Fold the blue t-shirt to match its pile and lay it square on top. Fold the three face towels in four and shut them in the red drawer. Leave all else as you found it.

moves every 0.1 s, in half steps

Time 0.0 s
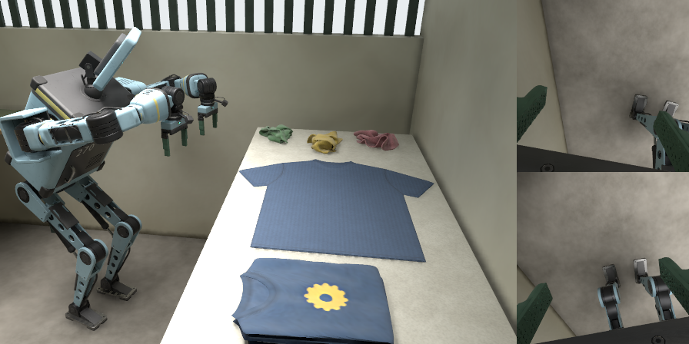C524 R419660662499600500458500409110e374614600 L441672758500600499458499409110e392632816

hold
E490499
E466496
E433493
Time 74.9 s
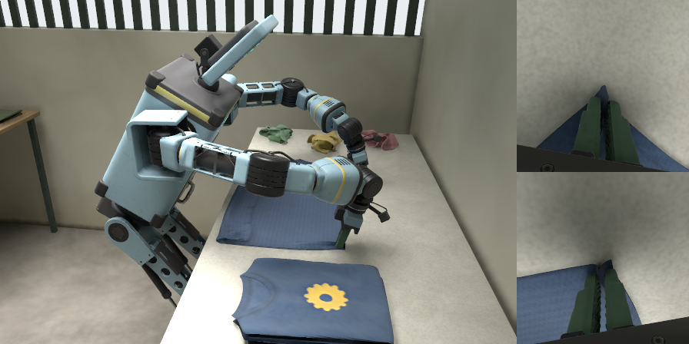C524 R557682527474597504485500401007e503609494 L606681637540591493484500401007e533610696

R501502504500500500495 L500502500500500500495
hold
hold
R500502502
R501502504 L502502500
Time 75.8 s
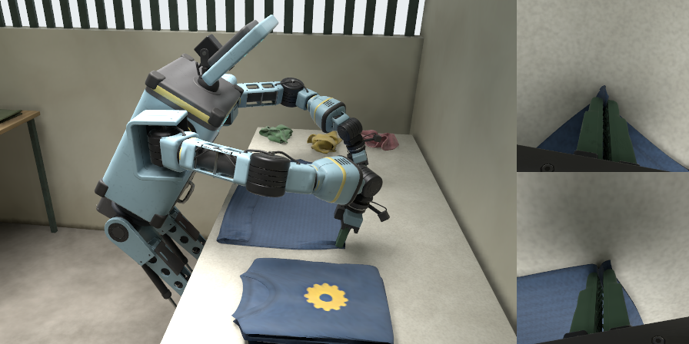C524 R557682528475597504485500401004e504609494 L606681637540591493484500401004e533610696

R500492500498500490500 L494478501
R498490500498500486500 L492468501
R498488500497500484500 L488464502
R498484500499500480500 L486458504
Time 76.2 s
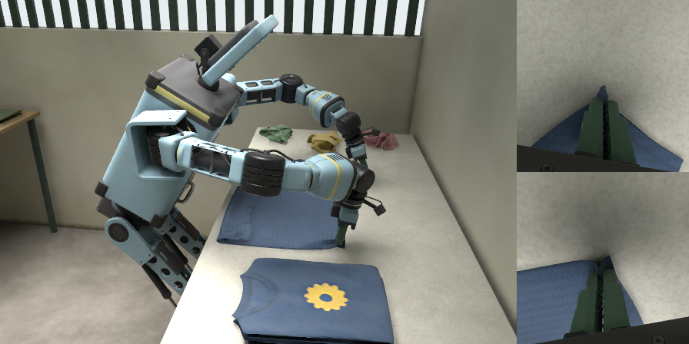C524 R557680528484599502485499401004e501606490 L604675637540591493484500401004e532606698

R496482501499500478500 L483454505
R496484499497500478500e473480472 L476452504500498500500
R496486499496500476500e476480475 L472450504
R496486499496500474500e471484472 L468450505500500500500
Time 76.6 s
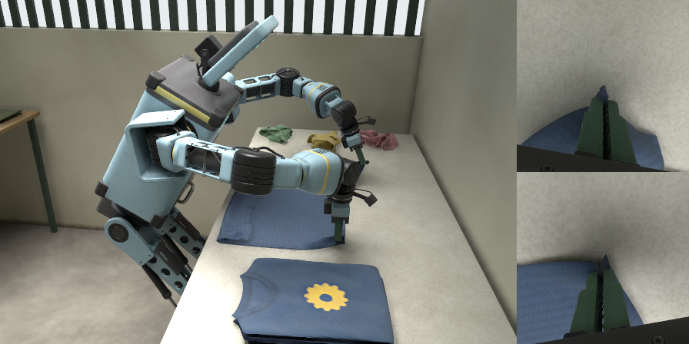C524 R556676528503600499485500401004e495602484 L599663639541591494485500401004e530601703

R496484499496500474500e472486474 L462450506500500498500
R494486499496500476500 L459456507
R496486501496500476500 L459456507500500498500
R496492501497500478500 L457466507
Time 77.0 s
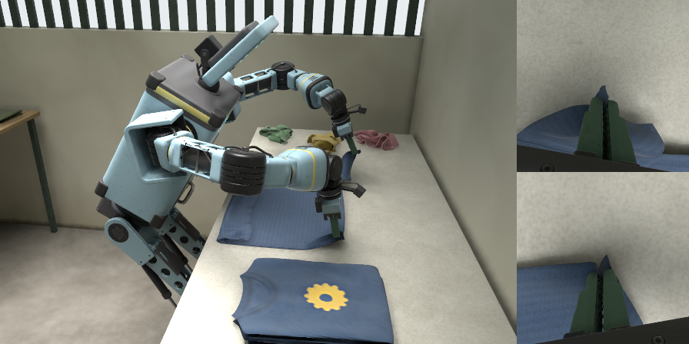C524 R555674528522598496485500401004e489600479 L589653640542590494485500401004e526596709

R496492499497500480500 L459468507500500498500e482490525
R495494497497500484500 L462474506e484498525
R498494498498500486500 L468478505e485494521
R498496500498500486500 L472484504498500500500
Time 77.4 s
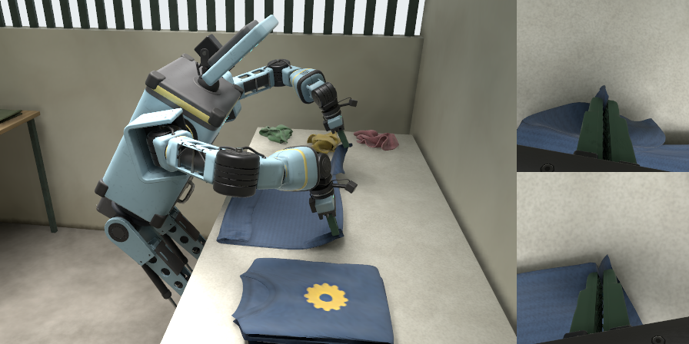C524 R554672528533594495485500401004e485599476 L582648642543590493484500401004e522594714

R498500500498500490500 L474488504
R500496500499500494500
R500500500 L496498501
hold
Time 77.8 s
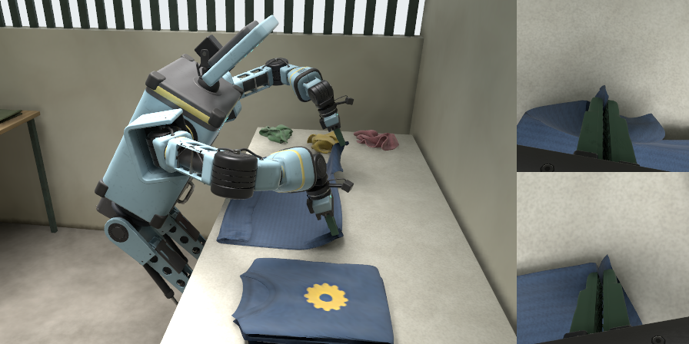C524 R554672528537593494484500401004e484600475 L579646642543590493484500401004e520593716

L500500500
hold
B495500500
B483500500
B468500500
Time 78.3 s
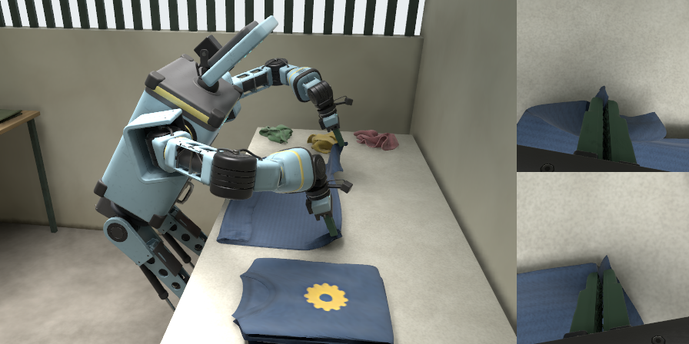C524 R552673528536593494484500401004e481600475 L577647642542590493484500401004e518593716

B458500500
R492494501 B456500500
L500500500500500498500 B464500500
B480500500
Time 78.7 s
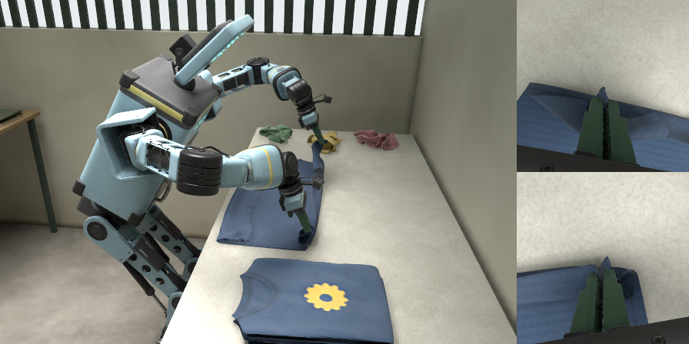C524 R535671531537593494485500401004e464600478 L560646645543590493484500401004e500593719

hold
hold
hold
hold
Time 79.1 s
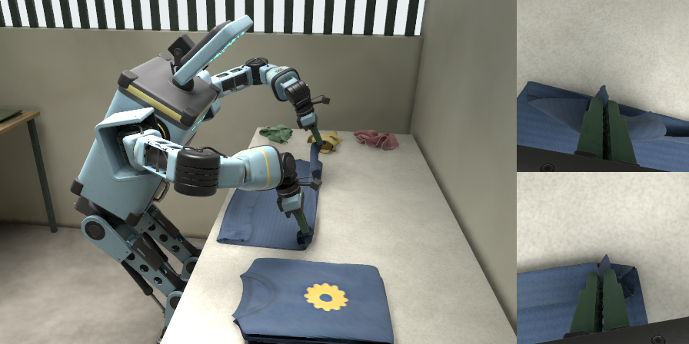C524 R533672531537593494484500401004e463600478 L558647645543590493484500401004e499593719

L496496501
hold
hold
hold
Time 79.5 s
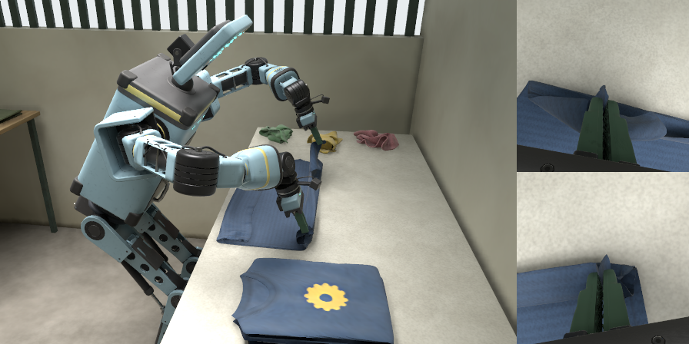C524 R533672531537593494485500401004e463600478 L558646645543590493484500401004e499593719

hold
hold
L498502500
R502500500499500496500 L490506502
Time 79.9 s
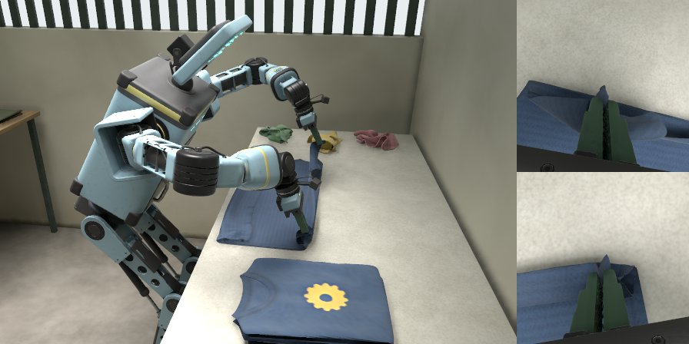C524 R533672531537593494485500401004e463600478 L558646645543590493484500401004e499593719

R502502498498500490500 L480510503500500498500
R501502496498500486500 L470514503
R501502496497500484500 L462520504500500498500
R503502495497500480500 L456524505499500496500
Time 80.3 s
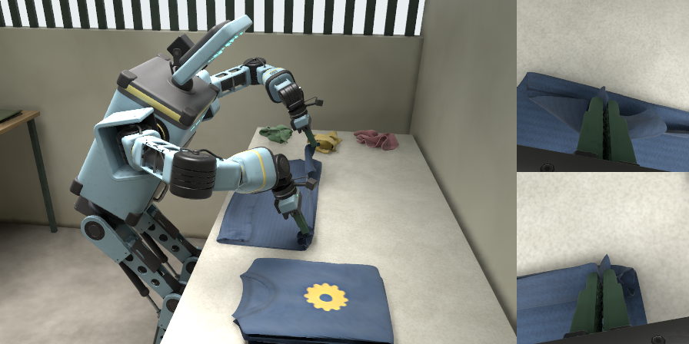C524 R533672530545589493484500401004e461601477 L552649646545589493484500401004e497594722

R503504495497500478500 L451528508
R503502495497500478500 L448530506
R502502498497500480500 L448530506e489522518
R500502498497500482500 L455528507e489520518
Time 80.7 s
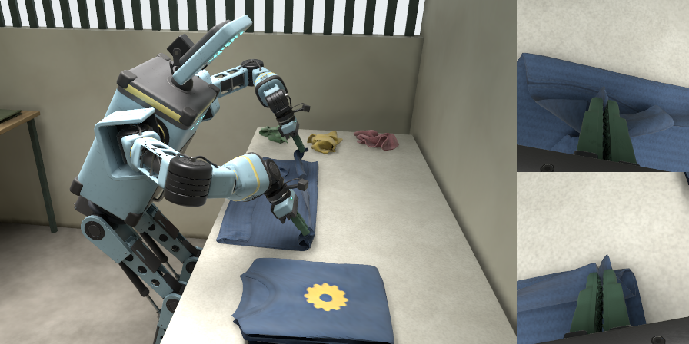C524 R534673530559580491484500401004e458605475 L541656648546588493484500401004e494597726

R500502498498500486500 L460524506
R500502498498500488500 L468520503
R500500498498500490500 L476516502
L486508502
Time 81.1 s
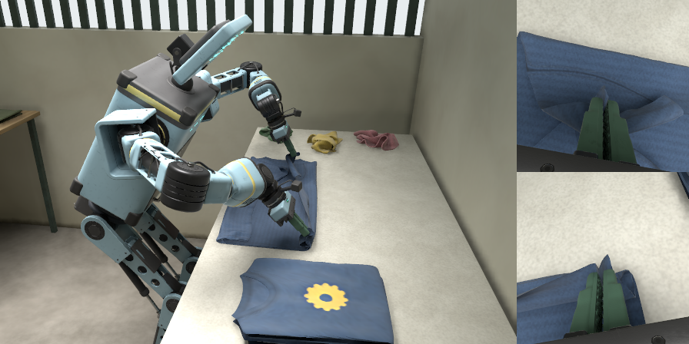C524 R534673529566574490484500401004e457607474 L534660649546589493485500401004e493599728

hold
hold
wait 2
R500500500
L500500500500500498500
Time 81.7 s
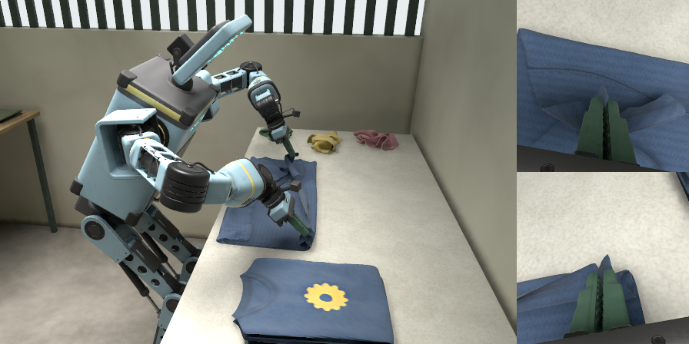C524 R534673529566574490484500401004e457607474 L533660649546589493485500401004e492599728

hold
R496502501 L492508501498500502500
R490504502 L482516503499500504500
R484506503500500498500 L472524504501500506500
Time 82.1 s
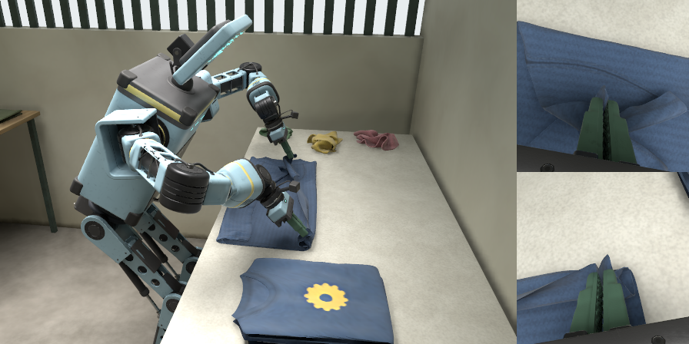C524 R532674530566574490484500401004e457607473 L531663650545589493484500401004e492600729

R482506503499500496500 L466530505501500508500
R480508503 L462534506502500510500
R478508503500500498500 L460534504502500510500
R480506503500500498500 L466528503501500508500
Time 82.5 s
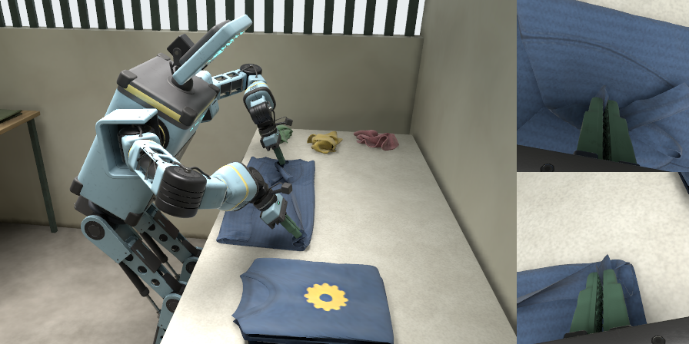C524 R528675530568573489484500401004e455609472 L523670651539592494484500401004e492602730

R486504502 L474522504501500506500
R492502501500500498500 L484514503
R498502500
L500500500
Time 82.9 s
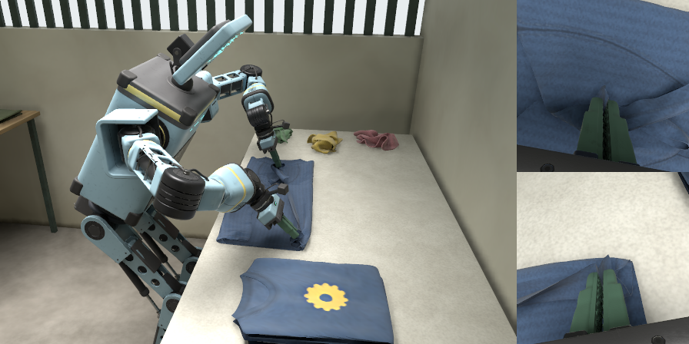C524 R527676530569572489484500401004e454610472 L520672651537593494485500401004e492603730

hold
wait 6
R494500501 L496502501500500502500
R488502502 L492506501501500504500
R486504500 L490508502501500506500
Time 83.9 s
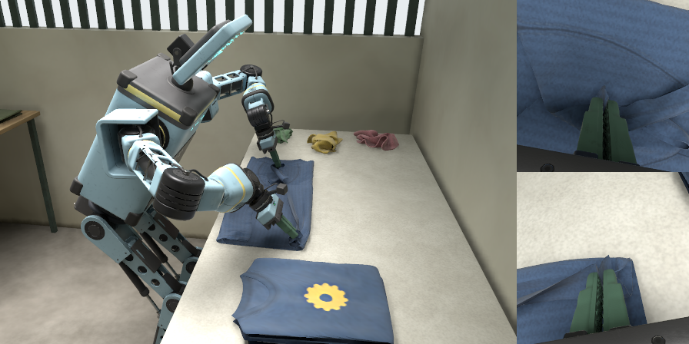C524 R525676531569572489484500401004e453610472 L519673651536593494485500401004e491603730

R486502500 L490508502
R492502501 L494504501500500502500
hold
hold
